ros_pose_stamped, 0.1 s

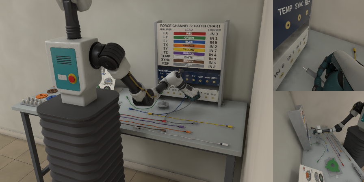R 585 -437 68, 40 -2 -92, -4 -100 0, 0, tips 18 37 106, 19 53 108, 7 45 64, -10 42 57, -22 41 52. Base. Camera -923 -756 736, 84 41 -36, 42 -91 -5
pose: {position: {x: 0.5846, y: -0.4373, z: 0.0682}, orientation: {x: 0.979, y: -0.017, z: 0.204, w: 0.005}}
gripper: {position: 0.0000}
thumb: {thumb_x: 0.0179, thumb_y: 0.0369, thumb_z: 0.1062}
index: {index_x: 0.0193, index_y: 0.0528, index_z: 0.1079}
middle: {middle_x: 0.0068, middle_y: 0.0450, middle_z: 0.0644}
ring: {ring_x: -0.0104, ring_y: 0.0420, ring_z: 0.0573}
little: {little_x: -0.0221, little_y: 0.0411, little_z: 0.0520}
base: {forward: 0.0000, left: 0.0000, turn_left: 0.000}

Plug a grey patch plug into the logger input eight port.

pose: {position: {x: 0.5844, y: -0.4369, z: 0.0686}, orientation: {x: 0.979, y: -0.017, z: 0.204, w: 0.006}}
gripper: {position: 0.0006}
thumb: {thumb_x: 0.0185, thumb_y: 0.0411, thumb_z: 0.1041}
index: {index_x: 0.0200, index_y: 0.0488, index_z: 0.1057}
middle: {middle_x: 0.0068, middle_y: 0.0450, middle_z: 0.0645}
ring: {ring_x: -0.0106, ring_y: 0.0422, ring_z: 0.0571}
little: {little_x: -0.0217, little_y: 0.0411, little_z: 0.0521}
base: {forward: -0.0002, left: -0.0358, turn_left: 0.000}
